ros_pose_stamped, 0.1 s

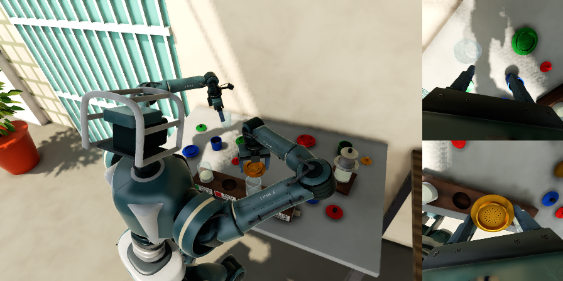R 389 -104 161, 0 0 -100, 75 -66 0, 87. L 580 271 136, 10 -9 -99, -60 -80 1, 76. Base. Camera -143 -558 964, 45 59 -67, 72 -69 -13
right_pose: {position: {x: 0.3891, y: -0.1040, z: 0.1613}, orientation: {x: -0.911, y: -0.413, z: 0.000, w: 0.000}}
right_gripper: {position: 0.0873}
left_pose: {position: {x: 0.5798, y: 0.2707, z: 0.1355}, orientation: {x: 0.946, y: -0.317, z: 0.061, w: 0.027}}
left_gripper: {position: 0.0760}
base: {forward: 0.0000, left: 0.0000, turn_left: 0.000}

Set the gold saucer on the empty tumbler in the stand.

right_pose: {position: {x: 0.3675, y: -0.1185, z: 0.1563}, orientation: {x: -0.902, y: -0.432, z: 0.000, w: 0.000}}
right_gripper: {position: 0.0813}
left_pose: {position: {x: 0.6221, y: 0.2956, z: 0.1265}, orientation: {x: 0.945, y: -0.317, z: 0.073, w: 0.025}}
base: {forward: -0.0001, left: -0.0001, turn_left: 0.000}
